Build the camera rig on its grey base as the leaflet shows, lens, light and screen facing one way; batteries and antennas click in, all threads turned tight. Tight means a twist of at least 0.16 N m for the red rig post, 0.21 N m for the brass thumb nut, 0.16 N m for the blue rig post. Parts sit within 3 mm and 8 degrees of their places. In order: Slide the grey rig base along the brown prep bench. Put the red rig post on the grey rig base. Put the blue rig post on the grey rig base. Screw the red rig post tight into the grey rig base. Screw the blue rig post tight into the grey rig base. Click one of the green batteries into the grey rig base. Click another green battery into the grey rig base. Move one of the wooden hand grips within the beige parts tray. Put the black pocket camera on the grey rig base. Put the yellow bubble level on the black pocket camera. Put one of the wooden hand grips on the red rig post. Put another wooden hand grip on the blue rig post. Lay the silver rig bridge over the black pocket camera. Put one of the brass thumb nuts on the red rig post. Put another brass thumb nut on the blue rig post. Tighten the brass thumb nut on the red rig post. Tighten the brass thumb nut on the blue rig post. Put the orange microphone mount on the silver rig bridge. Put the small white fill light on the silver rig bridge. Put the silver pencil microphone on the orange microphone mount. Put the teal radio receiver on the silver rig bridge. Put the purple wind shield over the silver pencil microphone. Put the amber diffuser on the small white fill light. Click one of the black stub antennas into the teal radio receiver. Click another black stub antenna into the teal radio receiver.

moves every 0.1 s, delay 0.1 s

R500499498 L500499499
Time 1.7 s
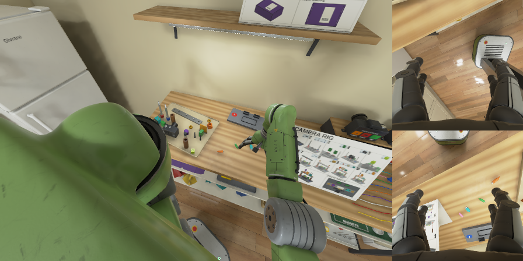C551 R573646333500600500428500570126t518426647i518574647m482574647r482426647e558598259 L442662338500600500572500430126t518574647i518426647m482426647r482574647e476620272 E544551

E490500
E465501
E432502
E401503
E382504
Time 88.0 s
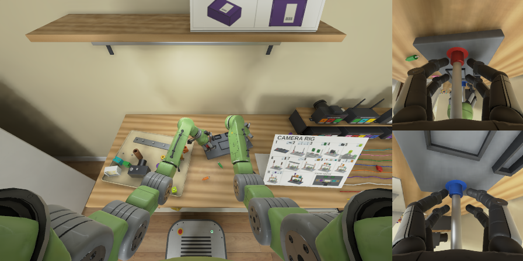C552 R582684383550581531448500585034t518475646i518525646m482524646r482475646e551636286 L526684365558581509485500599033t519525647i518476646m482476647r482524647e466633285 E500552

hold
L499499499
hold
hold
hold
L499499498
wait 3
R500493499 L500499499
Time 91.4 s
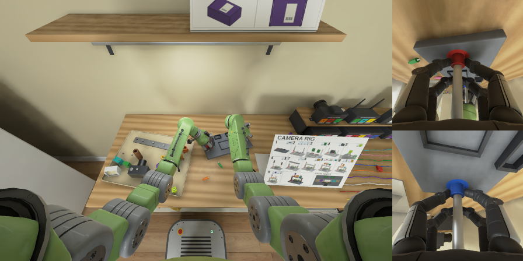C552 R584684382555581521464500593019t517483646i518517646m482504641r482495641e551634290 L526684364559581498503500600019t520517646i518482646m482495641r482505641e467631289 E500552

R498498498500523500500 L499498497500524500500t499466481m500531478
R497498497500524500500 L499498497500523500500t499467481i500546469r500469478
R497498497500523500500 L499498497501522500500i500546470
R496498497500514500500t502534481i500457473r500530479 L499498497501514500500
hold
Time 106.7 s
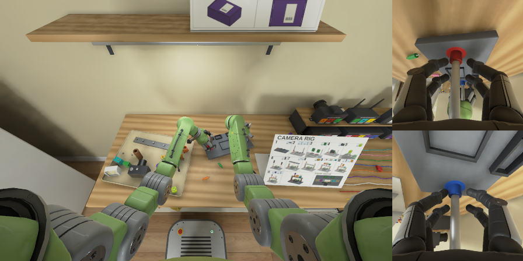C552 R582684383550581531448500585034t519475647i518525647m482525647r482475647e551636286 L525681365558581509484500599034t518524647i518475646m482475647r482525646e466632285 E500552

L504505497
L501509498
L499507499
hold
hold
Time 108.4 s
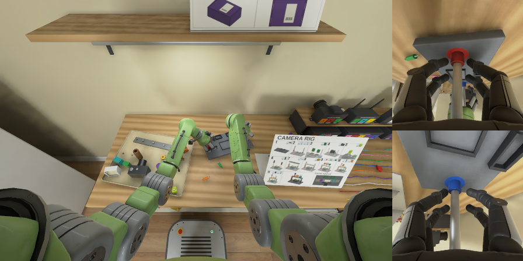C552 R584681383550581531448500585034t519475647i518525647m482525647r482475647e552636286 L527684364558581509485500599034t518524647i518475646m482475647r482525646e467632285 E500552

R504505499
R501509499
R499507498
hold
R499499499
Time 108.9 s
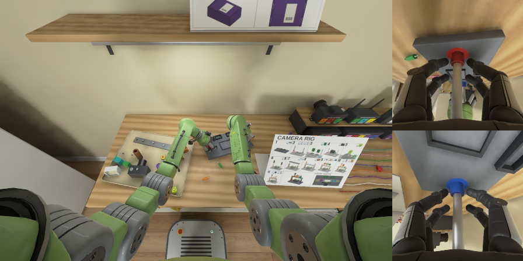C552 R584684383550581531448500585034t519475647i518525647m482525647r482475647e552636286 L527684364558581509485500599034t518524647i518475646m482475647r482525646e467632285 E500552

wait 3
R500499499
hold
R500499499
hold
hold
R500500499t500507500i500494500m500494500r500506500 L499500499t500494500i500505500m500505500r500495500
Rt500512500i500489500m500489500r500511500 L499501499t500489500i500510500m500511500r500489500
R500500499t500513500i500488500m500488500r500512500 Lt500488500i500511500m500512500r500488500
Rt500502499i500497499m500498499r500502499 Lt500499500i500511500m500510500r500490500
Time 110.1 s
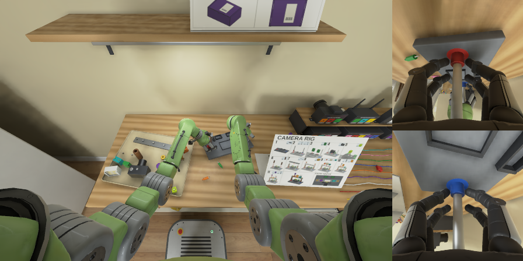C552 R585684383550581531448500585023t519481648i518520647m482518647r482482647e552636286 L527684364558581509485500599023t518519647i518479647m482481647r482519647e467632285 E500552

Rt500514493i500481491m500485492r500515492 Lt500488494i500517493m500514493r500486493
Rt500526485i500464479m500470482r500530481 Lt500475486i500534481m500528482r500472483
Rt500534479i500454469m500462473r500539473 Lt500465479i500544469m500536472r500464472
R498499499500502500500t500533481i500456471m500471480r500529480 L500499499500502500500m500530478r500471478
R498498498500510500500t500534480i500454470m500470480r500530480 L499499498500510500500t500466481i500546470m500530479r500470479
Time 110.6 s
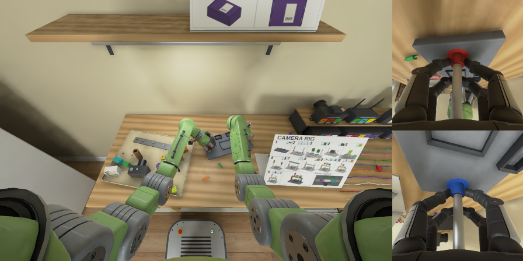C552 R585684383550581531448500585019t518483646i518518646m482505640r482495640e552636286 L527684364558581509485500599019t519517646i518481646m482495641r482505641e466632285 E500552

R498498498500518500500 L499499498500518500500
R498498499500522500500 L499499498500522500500
R499498499500524500500 L499499497500524500500
R499498498500524500500 L500499497500524500500
R498498498500522500500 L499499497500522500500i500547468
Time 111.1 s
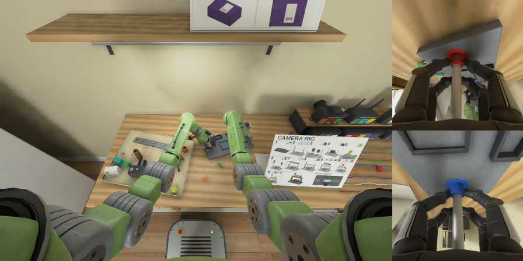C552 R585685382558581509485500599018t517483646i518517645m482505641r482495641e550627299 L527684363557581486524500597019t521515645i518480647m482495641r482505641e469623298 E500552

R497497498500514500500i500456472m500470479r500530479 L498499497500514500500t497469483
R496497498
R496497498501502501500i499458474 Li501548466
hold
R499498497500500500500 L499498497500500500500
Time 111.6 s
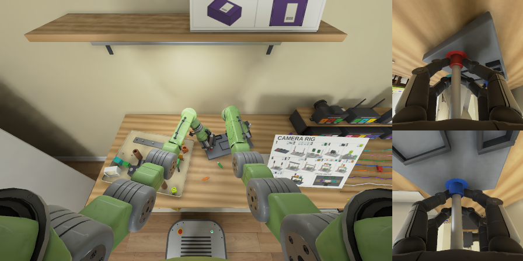C552 R586685381559581502496500600018t516482647i518516645m482505641r482495641e550623302 L526685363554581479536500593018t519514645i518480647m482495641r482505641e470619302 E500552

hold
Ri499458474
Ri498458474
R499498498500500500500i498458474 L499498498
Ri498458474
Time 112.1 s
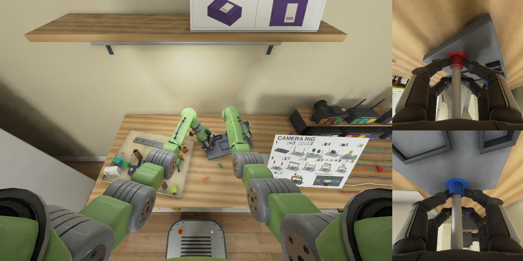C552 R586685381559580503494501600018t517483647i518516645m482505641r482495641e550624302 L526685363554581479536500593017t518514645i518481647m482495641r482505641e470619302 E500552

Rt502535479m500471479r500529479 Lm500529479r500471479
Lm500528479r500472479
R499498498500500500500m500472479r500528479 L499499498t500470484
Rm500473479r500527479 Lr500473480
Rm500474479r500526479 Lm500527480r500474480
Lm500526480
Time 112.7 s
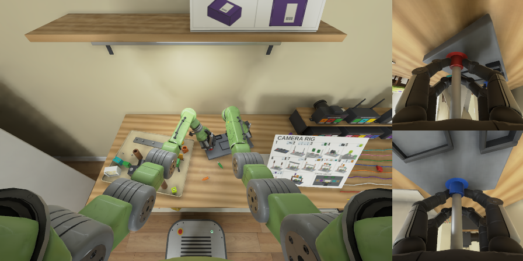C552 R586684381559580503494501600018t518483646i518517645m482505640r482496639e550624302 L526685363554581479535500594017t518514645i518481646m482495640r482505640e470619302 E500552

Rm500475480r500525480 Lm500525480r500475480
Rt501521491i500474489m500488491r500512491 Lt500482493i500529486m500512491r500488491
Rt500502499i500497499m500504500r500496500 Lt500498499i500503499m500496500r500504500
Rt500499500i500501500m500507501r500493501 Lt500501500i500499500m500493501r500507501
Rt500498500m500508502r500492502 Lt500501500i500499500m500492502r500508502
Rt500498500i500501500 Lt500501499i500499499r500505501
Rt500498500i500501500m500503501r500497501 Lt500502500i500499500m500497501r500503501
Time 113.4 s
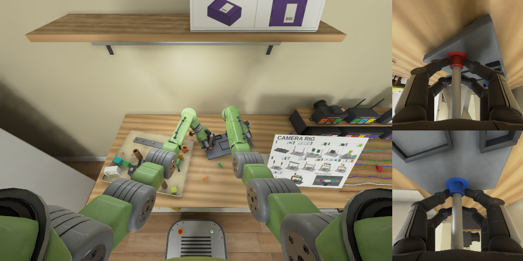C552 R586684382559580503494501600023t517480647i518519646m482512640r482489640e550623303 L526685363554581479535500593022t518517646i518479647m482489641r482512641e470619303 E500552

Rt500495500i500506500m500508503r500492503 Lt500506500i500495499m500492503r500508503
Rt501496499i500507500m500510504r500490504 Lt500508501i500496500m500490504r500510504
Rt501497500i500505501m500510505r500489505 Li500498500m500489504r500511504
Ri500501501m500507503 Lt500502501m500493503r500507503
Rm500504502r500496502 Lm500496502r500504502
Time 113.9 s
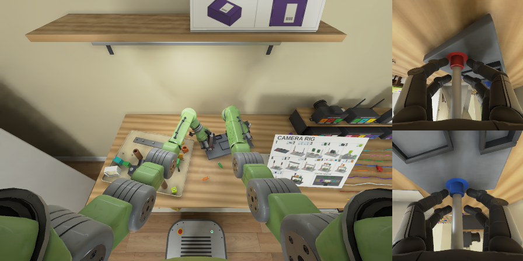C552 R586684382559580503494501600035t518475647i518526646m482523645r482477645e550623303 L526685363554581479536500593034t518525646i518475647m482478645r482523645e471619303 E500552

hold
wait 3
Rm500499500 Lm500501500r500499500
R499499498501503501500 L498498498500501500500
R499499498501504501500
hold
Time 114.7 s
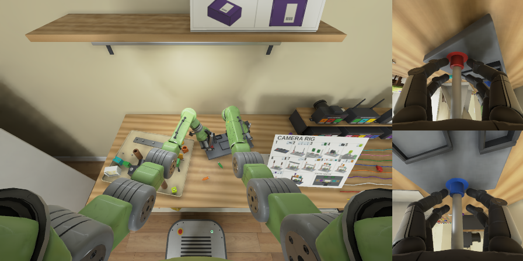C552 R586684381559581501497500600034t518475647i518525647m482524646r482475646e550623304 L526685363554581479536500593033t518524647i518476647m482475647r482525646e470619303 E500552

hold
R498475498 L502475497
R497452498500500501500 L504452496501500501500
R499446498500500507500 L503447495503500506500
R502450497500500515500 L503451495505500514500
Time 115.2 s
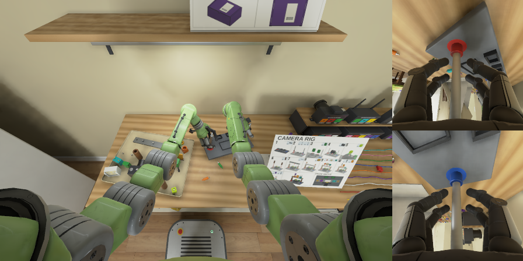C552 R585672381557582501497500600034t518475647i518525647m482524646r482475646e551622302 L527672362553583480536500593033t518524647i518476647m482476647r482524646e471618300 E500552

R505455499499500524500 L505455496508501522500
R507460500499500530500 L507460497510501528500
R507461500499501532500 L507462498511500530500
R506464499499500530500 L505464498511500529500
R503476499499500520500 L502476497507500518500
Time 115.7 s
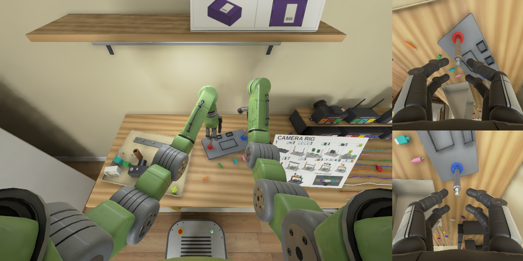C552 R586648381507600501497500600034t518475647i518525647m482524646r482475646e566609309 L528648362506600498536500593033t518524647i518476647m482476647r482524646e486605298 E500552

R500490498 L500490497
R497497498500500501500
L496499499500500501500
hold
hold
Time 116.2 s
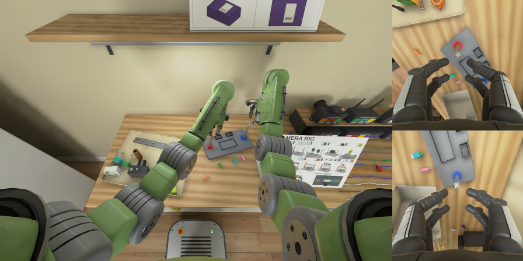C552 R586646381500600500498500600034t518475647i518525647m482524646r482475646e569607309 L528646362499600500536500593033t518524647i518476647m482476647r482524646e489603298 E500552

hold
L500499499
R498493498t500502500i500498500m500499500r500501500 L484499499t500497499i500503499m500503499r500498499
R497484498t500509497i500488496m500489497r500511497 L458498498500500499500t500490497i500514496m500514496r500487496
R497480498t500503500i500498500m500498500r500502500e500494503 L441502497t500497499i500504499m500503499r500497499e467508489
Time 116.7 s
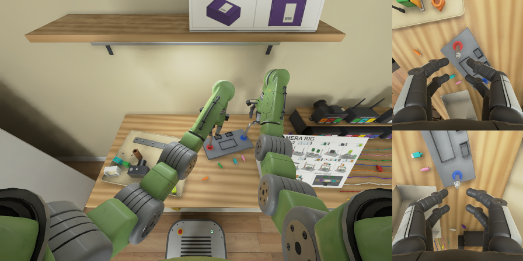C552 R586645381500600500498500600032t518476647i518524647m482524646r482476646e567605310 L523646362499600500536500593030t518523646i518477646m482477646r482523646e483605297 E500552

R498482498t500506498i500491498m500492498r500508498e501499504 L436510497t500491497i500514496m500513496r500486496e466509487
R499488498t500497502i500504502m500504502r500497502 L438515497t500504502i500494502m500494502r500505503
Rt500498501 L440517498
L442517499m500492503r500508503e473513490
L442518498
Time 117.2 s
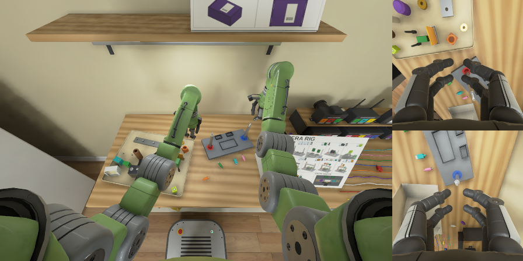C552 R587639382500600500498500600026t518479647i518521647m482522647r482479647e569604311 L487654361501600500536500593026t518521647i518479646m482479646r482521647e466613289 E500552

Rt500499500r500499500 L450514498500500500500t500501500
Ri500501500 L463510497
L477506498
hold
L499500499
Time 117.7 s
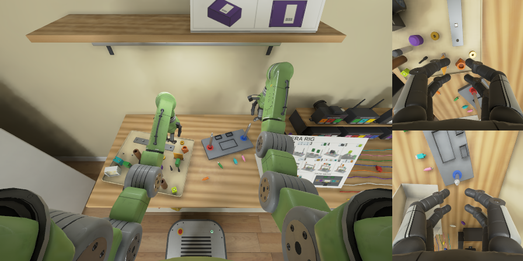C552 R587639382500600500498500600028t518478647i518522647m482522647r482478647e569604311 L470660361501600500536500593028t518522647i518478646m482478647r482522647e459617287 E500552

hold
hold
hold
L499499498
R498498498
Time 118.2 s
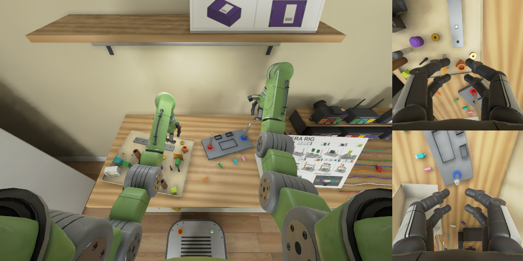C552 R587639381500600500498500600028t518478647i518522647m482522647r482478647e569604311 L470659361500600500536500593028t518522647i518478646m482478647r482522647e459617287 E500552

hold
hold
hold
B498503500
B492510500
B484521500
